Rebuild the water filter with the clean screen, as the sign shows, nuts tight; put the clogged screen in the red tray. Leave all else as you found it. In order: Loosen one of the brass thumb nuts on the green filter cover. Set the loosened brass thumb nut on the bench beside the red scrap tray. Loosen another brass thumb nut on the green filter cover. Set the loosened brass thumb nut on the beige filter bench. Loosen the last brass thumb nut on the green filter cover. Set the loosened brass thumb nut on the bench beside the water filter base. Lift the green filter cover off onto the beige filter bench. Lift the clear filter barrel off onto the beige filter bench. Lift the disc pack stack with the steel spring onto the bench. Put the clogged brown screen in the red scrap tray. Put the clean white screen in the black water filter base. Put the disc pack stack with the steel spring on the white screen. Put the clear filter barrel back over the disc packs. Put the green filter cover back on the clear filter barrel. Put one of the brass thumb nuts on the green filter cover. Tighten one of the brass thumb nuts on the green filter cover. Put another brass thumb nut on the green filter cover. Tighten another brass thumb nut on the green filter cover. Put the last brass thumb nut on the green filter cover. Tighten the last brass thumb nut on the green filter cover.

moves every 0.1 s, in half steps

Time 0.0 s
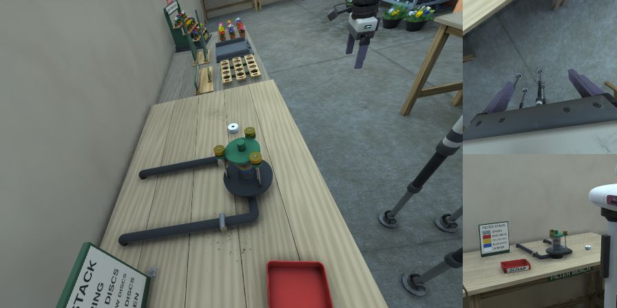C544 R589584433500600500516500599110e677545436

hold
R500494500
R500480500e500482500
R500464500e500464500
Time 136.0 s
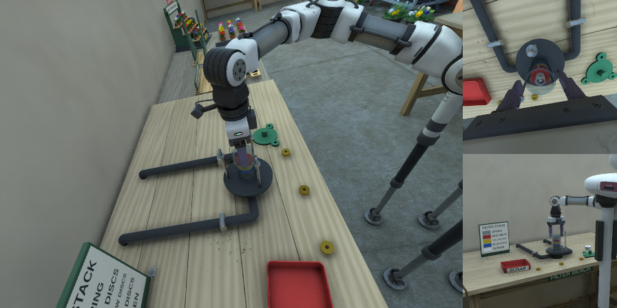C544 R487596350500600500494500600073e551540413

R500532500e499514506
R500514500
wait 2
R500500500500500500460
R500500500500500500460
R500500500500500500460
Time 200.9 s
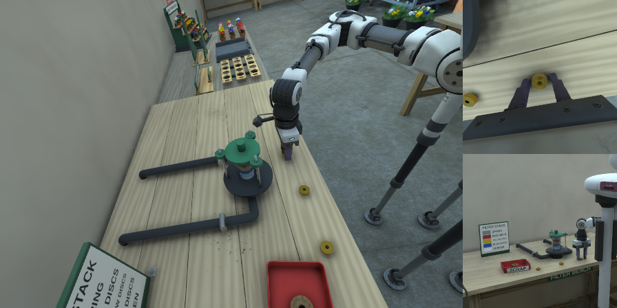C544 R521629377500600500494500600043e580561445

hold
R500500500500498500460
R500500500500498500460
R500500500500500500460
hold
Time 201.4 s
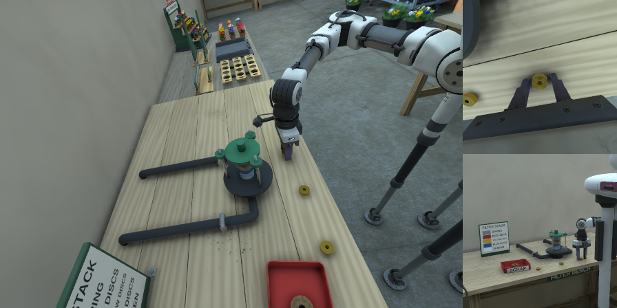C544 R521629377500600500493500600036e580561445

hold
R500500500500500500471
hold
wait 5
R500472500500486500500e500482498
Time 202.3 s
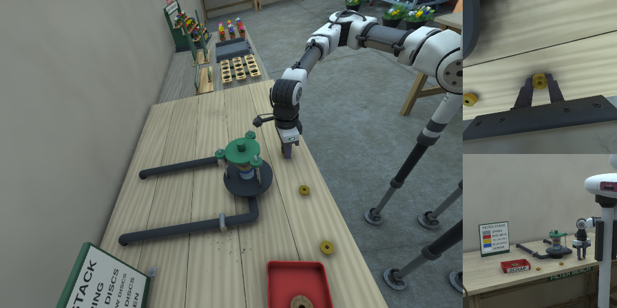C544 R521629377500600500492500600028e580561445

R500442500500466500500e506468501
R500414500500434500500e506462499
R498398498500408500500e504462496
R492392495500394500500e497462492
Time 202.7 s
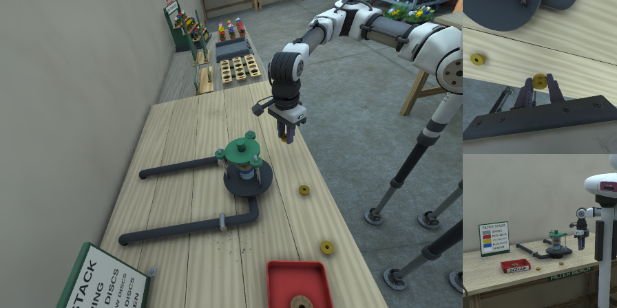C544 R520609377500600500442500581028e581554444

R487394492502390500500
R476402485502388500500
R464410478502388498500e457480469
R451422470500388498500e455456457
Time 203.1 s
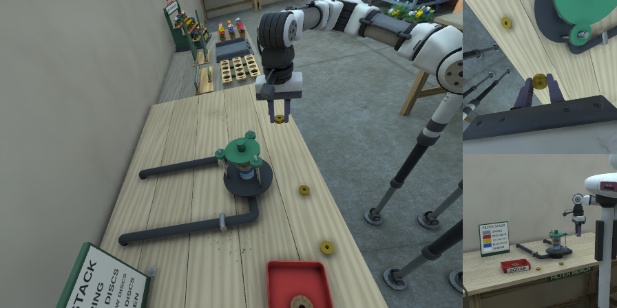C544 R514588373501600500401501512028e575548440

R442432465500388500500e451456450
R432446460500388502500e440482445
R423462455500388502500e439478437
R417476450502390502500e439482431
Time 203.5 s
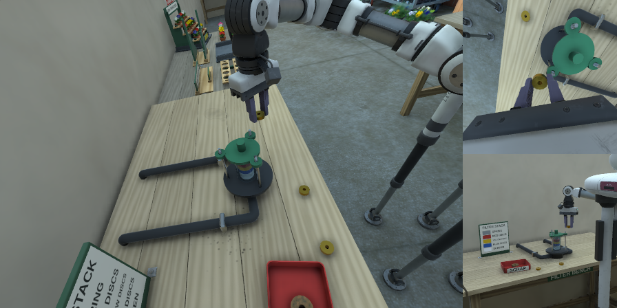C544 R499578364501600500424501434028e563541427

R413484448502390502500e436498424
R409498447500390502500e435514420
R409510447500394502500e439516417
R421518455500410502500e448520424
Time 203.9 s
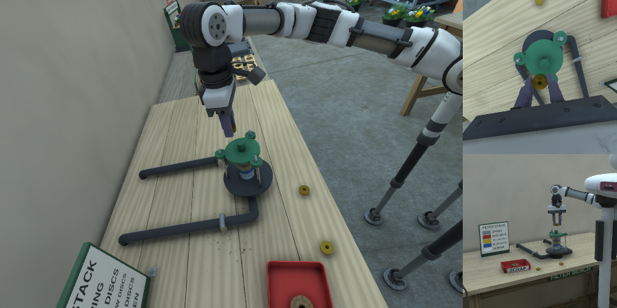C544 R480578353501600500493500400028e549542410

R436522463502430502500e463518437
R458526479500456502500e478514463
R481524492500478502500
R494516499500492502500
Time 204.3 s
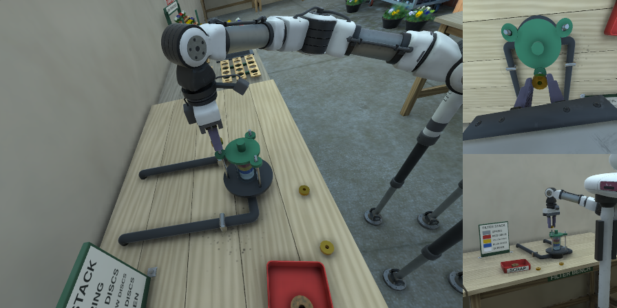C544 R473583349501600500522500402028e543546401

hold
hold
hold
R500502500
R500508500
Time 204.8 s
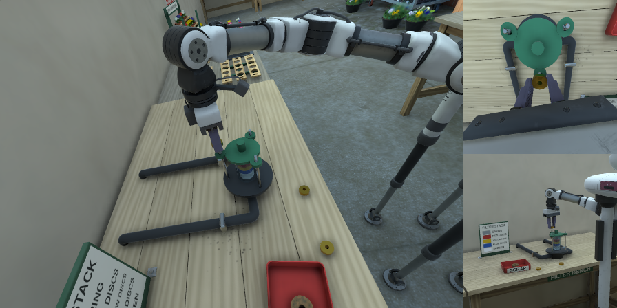C544 R473583349500600500522500402028e543546401

R500512500
R498512500
R500510500
R500510500
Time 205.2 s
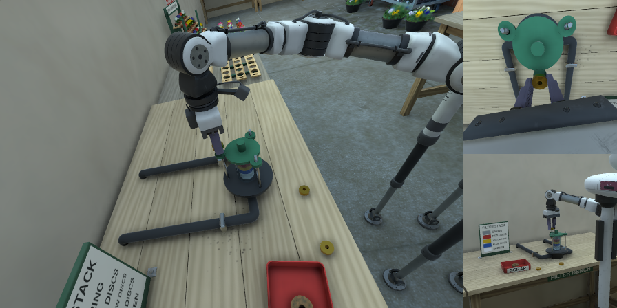C544 R473586349500600500522500402028e543548401

R500512500
R500512500
R500508500
R500504500
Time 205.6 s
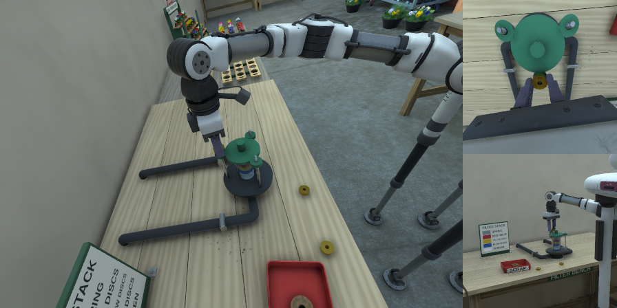C544 R473588349500600500522500402028e543549402

hold
hold
R500500500500522500500
R500500500500548500500e502494500
R500500500500576500500
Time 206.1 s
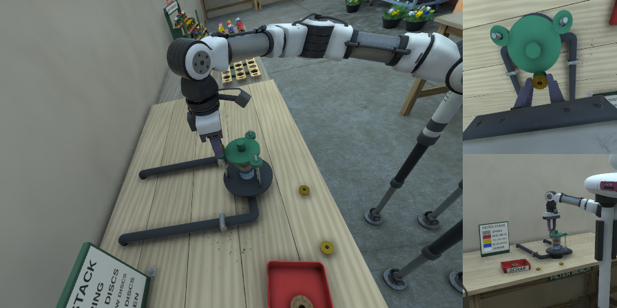C544 R473588349500600500505500400028e543549402

R500500500500596500500e502494500
R500500500498606500500
R500500500498608500500e502490500
R500500500498608500500
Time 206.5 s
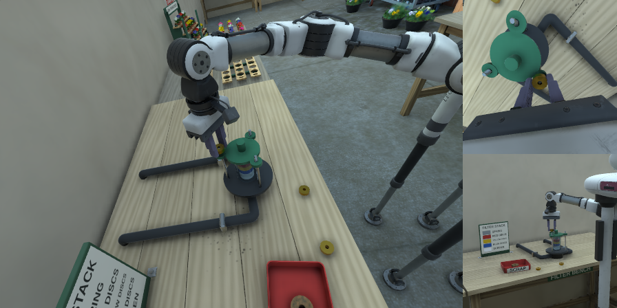C544 R473588349500600500435501424028e543547402

R500500498498608500500e502490500
R500500498498608500500
R498500498498608500500e504488500
R498500498498608500500
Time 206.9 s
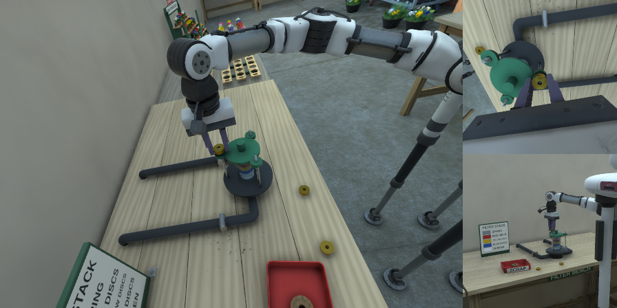C544 R473588349501600500400501494028e544545402

R498500498498608502500
R498500498498608500500e504490500
R498500498498608500500
R498500498498608500500e504488500
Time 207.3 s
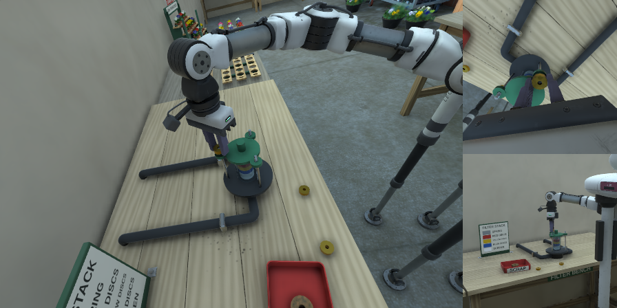C544 R473588349500600500426500568028e544543402

R498500498498608500500
R498502498498608500500e504486498
R496502498498608500500
R496502500498608500500
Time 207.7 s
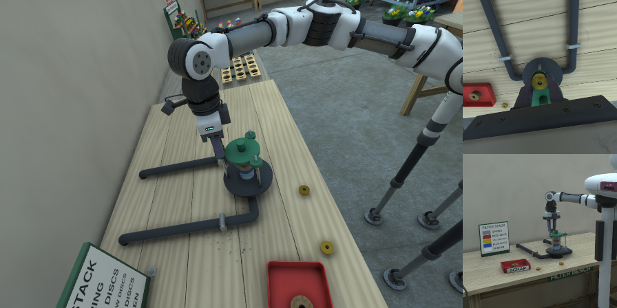C544 R473588349500600500497500600028e545540402

R496502500498608502500e504486500
R496502500498608502500
R498502500498608502500e504482498
R498502500498608502500
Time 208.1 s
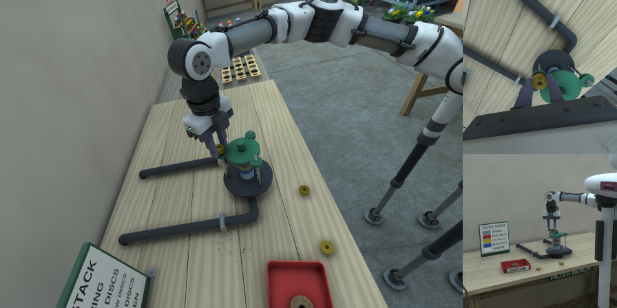C544 R473588349500600500570500571028e546537401

R498502500498608500500
R498502500498608500500
R498502502500604502500e500502502
R498502502500586500500
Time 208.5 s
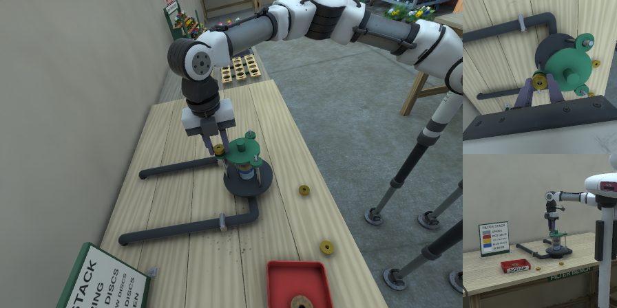C544 R473588349500600500600500500028e546536401

R498502502500564500500
R498502502500534502500
hold
R500502502500502500500
